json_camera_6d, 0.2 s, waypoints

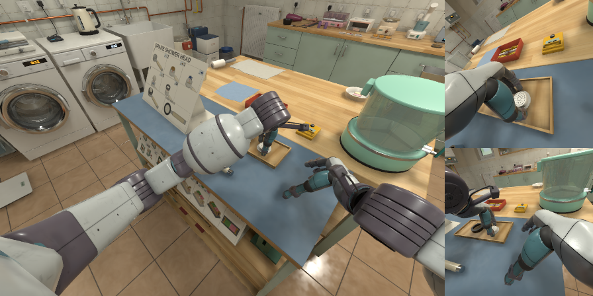R 227 88 530, -48 25 84, 66 -52 54, 85, tips 21 -14 152, 22 129 153, 9 54 93. L 163 -12 704, 0 71 70, -16 69 -70, 52, tips 22 -22 153, 34 -94 155, 9 -95 155. Base. Head 24 44. Camera 514, 0 -71 -70
{"right": {"position": [0.227, 0.088, 0.530], "rotation": [-0.577, -0.813, -0.083, 0.661, -0.524, 0.537], "gripper": 0.085, "thumb": [0.021, -0.014, 0.152], "index": [0.022, 0.129, 0.153], "middle": [0.009, 0.054, 0.093]}, "left": {"position": [0.163, -0.012, 0.704], "rotation": [0.987, 0.115, -0.116, -0.164, 0.691, -0.704], "gripper": 0.052, "thumb": [0.022, -0.022, 0.153], "index": [0.034, -0.094, 0.155], "middle": [0.009, -0.095, 0.155]}, "base": [0.000, 0.000, 0.000], "head": [0.417, 0.775]}

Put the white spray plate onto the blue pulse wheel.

{"right": {"position": [0.227, 0.088, 0.530], "rotation": [-0.577, -0.813, -0.083, 0.661, -0.524, 0.538], "gripper": 0.085, "thumb": [0.021, -0.014, 0.152], "index": [0.023, 0.130, 0.153], "middle": [0.008, 0.054, 0.094]}, "left": {"position": [0.163, -0.012, 0.704], "rotation": [0.987, 0.115, -0.116, -0.163, 0.691, -0.704], "gripper": 0.047, "thumb": [0.022, -0.026, 0.153], "index": [0.034, -0.089, 0.155], "middle": [0.009, -0.091, 0.155]}, "base": [0.000, 0.000, 0.000], "head": [0.416, 0.775]}
